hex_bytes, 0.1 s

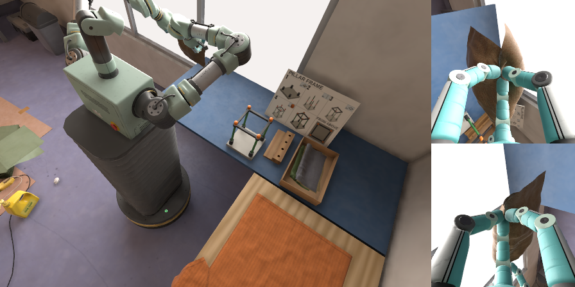R -26 686 1022, 37 71 61, -85 52 -10, 1, tips 0 -7 145, 9 6 144, -7 4 144. L -154 685 1141, 48 71 51, 6 -61 79, 5, tips 0 7 145, 10 -7 144, -11 -7 144. Base. Camera 1875, 6 85 53, 100 -7 0

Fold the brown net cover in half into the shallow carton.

800800800800800800FFF8008008008008008008008008007F97F5800800800800FFF800800800800800800800800800800800800
